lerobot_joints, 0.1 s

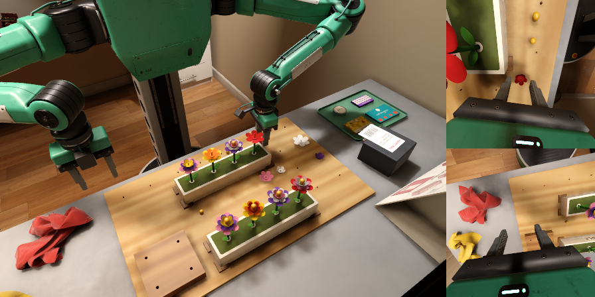R joints 96 67 -95 122 -88 89 -126, 478 -324 204, -1 0 -100, 0 100 0, 60. L joints 81 48 -106 126 71 -75 162, 423 183 40, -1 0 -100, -99 16 1, 40. Torso joints 641. Base. Camera 1005 -261 709, -64 32 -70, 49 87 -5
{"right_j1.pos": 95.7, "right_j2.pos": 67.4, "right_j3.pos": -94.5, "right_j4.pos": 121.6, "right_j5.pos": -87.5, "right_j6.pos": 89.4, "right_j7.pos": -126.2, "right_grip.pos": 55, "left_j1.pos": 80.9, "left_j2.pos": 47.7, "left_j3.pos": -106.3, "left_j4.pos": 125.7, "left_j5.pos": 71.4, "left_j6.pos": -75.2, "left_j7.pos": 161.8, "left_grip.pos": 36, "t1.pos": 641.2, "forward.pos": 0.0, "left.pos": 0.0, "turn_left.pos": 0.0}

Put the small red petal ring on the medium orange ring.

{"right_j1.pos": 95.7, "right_j2.pos": 67.5, "right_j3.pos": -94.5, "right_j4.pos": 121.6, "right_j5.pos": -87.5, "right_j6.pos": 89.4, "right_j7.pos": -126.2, "right_grip.pos": 55, "left_j1.pos": 79.8, "left_j2.pos": 47.4, "left_j3.pos": -106.7, "left_j4.pos": 125.1, "left_j5.pos": 70.1, "left_j6.pos": -74.5, "left_j7.pos": 162.0, "left_grip.pos": 36, "t1.pos": 641.3, "forward.pos": -0.2, "left.pos": 0.1, "turn_left.pos": 0.0}
